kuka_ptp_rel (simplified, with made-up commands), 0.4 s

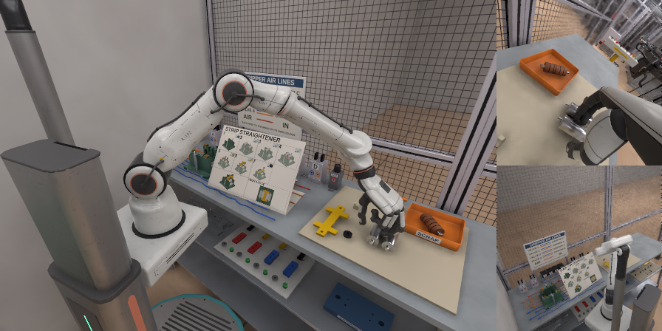R joints 59 42 81 -47 46 56, 380 -653 60, 2 10 -100, -23 -97 -10, 50, tips 21 31 177, 34 102 178, 9 102 178, -14 57 94, -30 56 85. Torso joints 571. Base. Camera -408 -561 640, 80 39 -45, 43 -90 -2

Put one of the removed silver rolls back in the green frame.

PTP_REL {A1 0.67, A2 1.03, A3 -2.44, A4 0.87, A5 1.00, A6 -2.24}
GRIP(50.1)
